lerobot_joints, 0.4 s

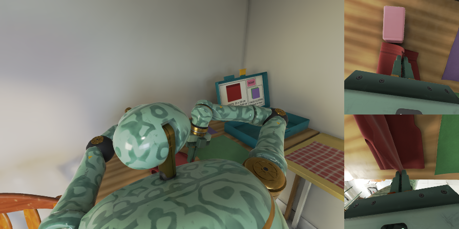R joints 128 60 -80 134 -96 101 -140, 427 -170 92, -2 29 -96, 9 -95 -30, 4. L joints 123 -12 -89 53 109 -110 104, 691 -75 66, 40 11 -91, 11 -99 -7, 5. Torso joints 87. Base. Camera -76 77 544, 86 -31 -40, -37 -93 -8
{"right_j1.pos": 127.7, "right_j2.pos": 60.2, "right_j3.pos": -80.3, "right_j4.pos": 133.9, "right_j5.pos": -95.9, "right_j6.pos": 101.4, "right_j7.pos": -140.3, "right_grip.pos": 3, "left_j1.pos": 122.7, "left_j2.pos": -11.8, "left_j3.pos": -88.8, "left_j4.pos": 52.5, "left_j5.pos": 108.8, "left_j6.pos": -109.7, "left_j7.pos": 104.3, "left_grip.pos": 5, "t1.pos": 86.9, "forward.pos": 0.0, "left.pos": 0.0, "turn_left.pos": 0.0}

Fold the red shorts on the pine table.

{"right_j1.pos": 122.4, "right_j2.pos": 65.8, "right_j3.pos": -82.4, "right_j4.pos": 136.1, "right_j5.pos": -98.3, "right_j6.pos": 96.7, "right_j7.pos": -143.1, "right_grip.pos": 5, "left_j1.pos": 121.1, "left_j2.pos": -13.2, "left_j3.pos": -90.4, "left_j4.pos": 52.5, "left_j5.pos": 105.2, "left_j6.pos": -107.3, "left_j7.pos": 105.6, "left_grip.pos": 0, "t1.pos": 86.9, "forward.pos": -0.1, "left.pos": 0.1, "turn_left.pos": 0.0}
